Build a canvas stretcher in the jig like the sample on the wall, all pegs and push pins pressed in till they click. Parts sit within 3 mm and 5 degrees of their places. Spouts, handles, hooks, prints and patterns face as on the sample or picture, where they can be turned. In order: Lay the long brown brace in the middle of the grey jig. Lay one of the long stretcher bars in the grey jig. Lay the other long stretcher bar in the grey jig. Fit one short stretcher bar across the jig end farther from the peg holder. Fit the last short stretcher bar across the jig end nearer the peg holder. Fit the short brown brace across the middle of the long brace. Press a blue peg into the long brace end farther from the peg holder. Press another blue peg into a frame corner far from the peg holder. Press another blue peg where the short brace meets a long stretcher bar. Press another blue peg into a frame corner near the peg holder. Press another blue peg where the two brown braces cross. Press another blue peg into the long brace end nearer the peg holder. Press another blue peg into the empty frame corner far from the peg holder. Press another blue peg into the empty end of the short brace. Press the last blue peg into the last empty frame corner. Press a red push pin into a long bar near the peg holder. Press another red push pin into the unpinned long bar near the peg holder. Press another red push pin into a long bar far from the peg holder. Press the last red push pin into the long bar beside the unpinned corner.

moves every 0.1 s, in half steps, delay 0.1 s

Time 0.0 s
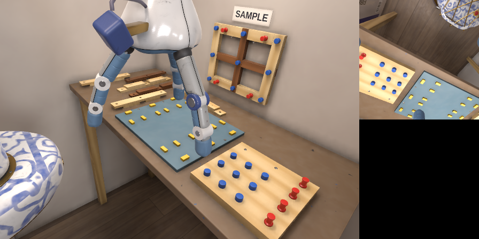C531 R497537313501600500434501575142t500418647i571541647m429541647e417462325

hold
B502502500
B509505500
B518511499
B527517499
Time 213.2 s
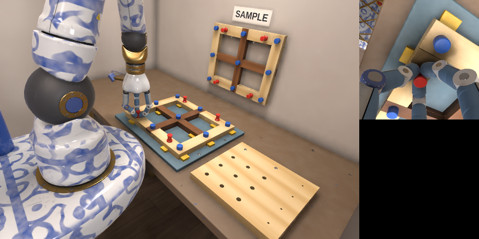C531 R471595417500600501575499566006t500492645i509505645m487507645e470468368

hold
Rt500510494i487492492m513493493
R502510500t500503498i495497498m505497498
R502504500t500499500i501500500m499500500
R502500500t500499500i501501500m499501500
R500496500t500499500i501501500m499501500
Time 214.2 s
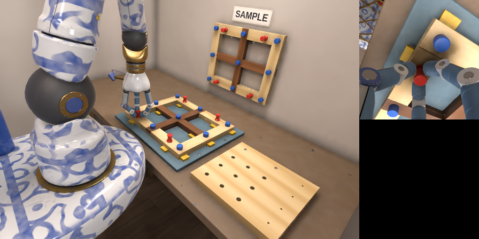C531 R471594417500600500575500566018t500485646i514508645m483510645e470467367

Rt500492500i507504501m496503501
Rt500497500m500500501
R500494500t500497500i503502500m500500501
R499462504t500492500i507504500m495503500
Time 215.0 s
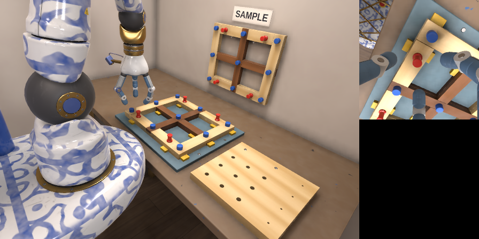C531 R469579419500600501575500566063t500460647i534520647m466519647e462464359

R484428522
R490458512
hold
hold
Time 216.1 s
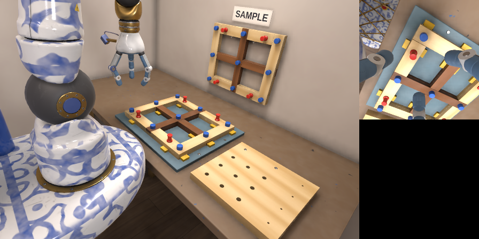C531 R466566423500600500575500566069t500457646i537521647m463521647e456462353

done
